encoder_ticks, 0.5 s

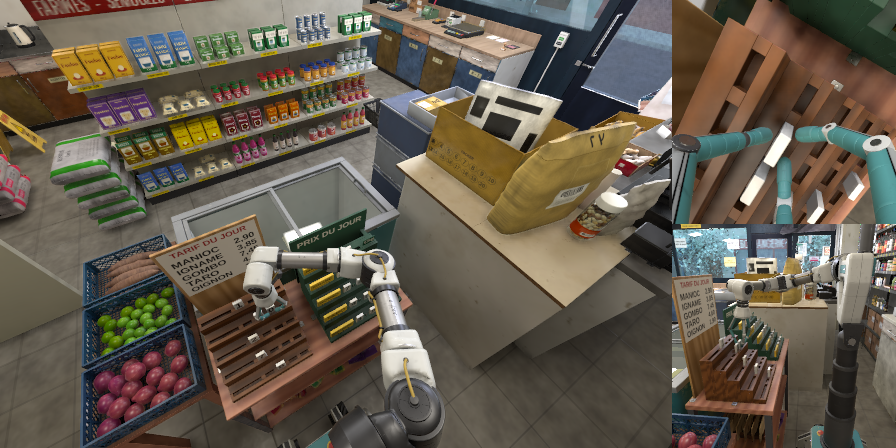R joints 74 31 -79 92 -110 89 60, 547 -53 179, 13 0 -99, -99 0 -13, 28, tips 0 -21 200, 18 10 199, -18 11 200. Torso joints 464. Base. Camera 47 -46 1186, 56 -33 -76, -51 -86 0
2895,2404,1146,3099,798,3063,2726,28,0,-21,200,18,10,199,-18,11,200,464,0,0,2048

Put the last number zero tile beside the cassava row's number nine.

2895,2404,1146,3099,797,3062,2726,0,0,-11,200,8,5,200,-8,5,200,464,0,0,2048
